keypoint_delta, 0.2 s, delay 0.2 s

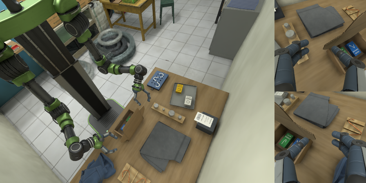R -292 886 207, 74 67 -1, -2 0 -100, 57, tips 0 -38 145, 12 36 146, -12 36 146. L -92 885 502, 29 67 -68, -92 0 -39, 56, tips 0 37 145, 12 -36 146, -12 -36 146. Base. Camera 1873, -13 82 56, 99 16 0

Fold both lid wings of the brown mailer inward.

R522512518499500489501500516t500508500i500492500m500492500 L491513474512501505488501494t500492500i500508500m500508500 B500500500
